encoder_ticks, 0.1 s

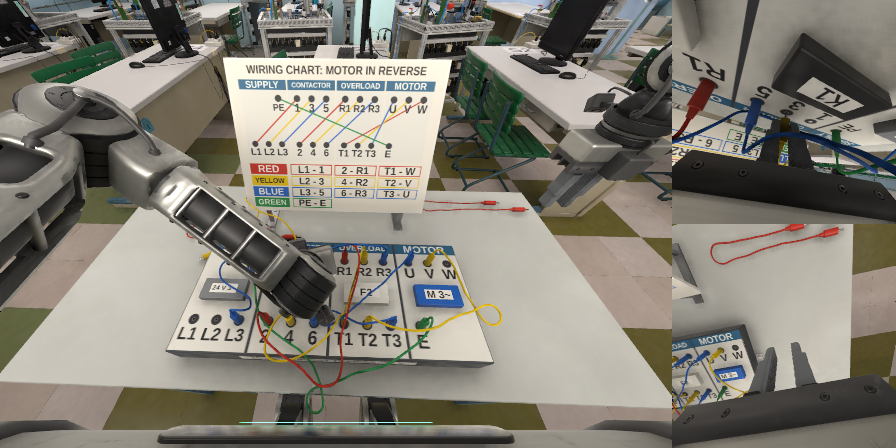R joints 100 75 -94 100 -87 95 -155, 412 -400 216, 0 0 -100, 0 -100 0, 21. L joints 90 12 -124 126 -141 97 141, 375 78 84, 66 19 -72, -28 96 0, 12. Torso joints 428. Base. Head 0 50. Camera 116 0 497, 64 0 -77, 0 -100 0
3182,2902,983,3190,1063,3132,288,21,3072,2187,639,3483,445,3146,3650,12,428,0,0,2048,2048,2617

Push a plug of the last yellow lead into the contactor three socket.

3182,2901,983,3189,1064,3132,287,21,3061,2184,631,3473,434,3139,3652,0,428,0,0,2048,2046,2616
